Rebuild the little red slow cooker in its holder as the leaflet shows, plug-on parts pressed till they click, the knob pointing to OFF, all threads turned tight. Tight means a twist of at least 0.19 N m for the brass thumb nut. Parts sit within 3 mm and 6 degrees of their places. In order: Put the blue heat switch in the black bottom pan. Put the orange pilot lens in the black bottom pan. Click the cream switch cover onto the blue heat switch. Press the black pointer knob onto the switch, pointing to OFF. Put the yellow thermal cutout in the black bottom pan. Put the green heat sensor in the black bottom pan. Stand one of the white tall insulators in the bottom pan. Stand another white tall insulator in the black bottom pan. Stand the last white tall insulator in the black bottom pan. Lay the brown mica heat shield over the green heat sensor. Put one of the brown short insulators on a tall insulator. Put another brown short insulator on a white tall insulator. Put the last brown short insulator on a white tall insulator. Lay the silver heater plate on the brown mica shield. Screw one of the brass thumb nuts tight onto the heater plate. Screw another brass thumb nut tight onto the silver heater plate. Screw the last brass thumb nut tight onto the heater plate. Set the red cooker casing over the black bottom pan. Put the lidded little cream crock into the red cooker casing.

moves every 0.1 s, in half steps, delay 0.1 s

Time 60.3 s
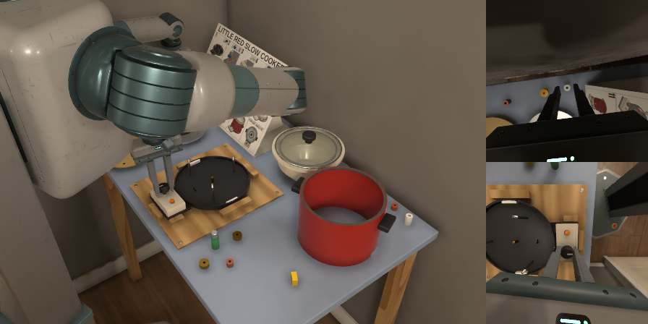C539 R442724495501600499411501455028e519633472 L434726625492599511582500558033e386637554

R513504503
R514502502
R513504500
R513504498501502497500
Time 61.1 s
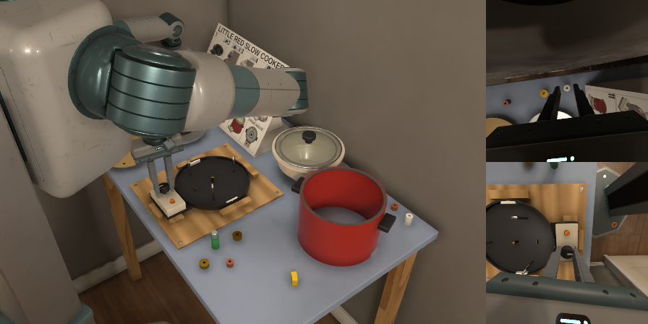C539 R442724495500600500410500456028e521634472 L434726625492599511582500558033e386637554

R497506495
R495504496499500498500
R495504498499496498500
R495504498499494498500
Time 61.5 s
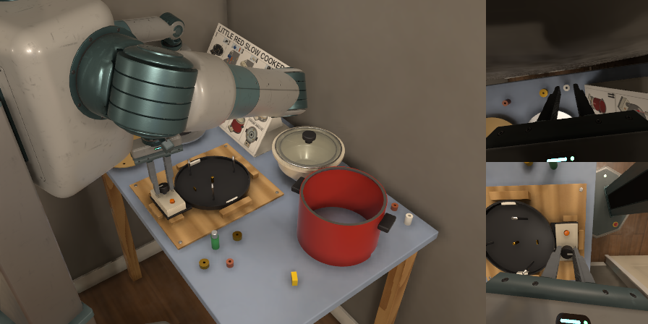C539 R442724495502600501410502457028e520634472 L434726625492599511582500558033e386637554

R496504497500492500500
R497504495
R496504493
R495504494
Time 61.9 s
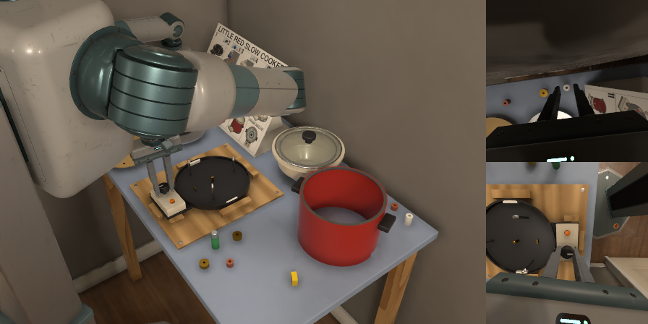C539 R442724495502600501411502454028e519633473 L434726625492599511582500558033e386637554

R494504492
R495504489
R494504488
R491504487
R488504486
